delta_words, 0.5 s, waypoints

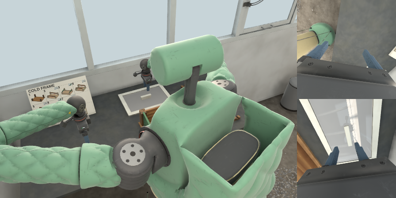R -43 1108 1496, 0 100 0, -39 0 92, 50. L -357 917 830, 0 100 -1, -42 1 91, 109. Base. Camera 1235, -2 63 77, 100 3 0

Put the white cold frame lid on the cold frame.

R left 6 down 39 away 8 tipaway 0 L left 40 up 4 near 28 tipaway 0 B500500500
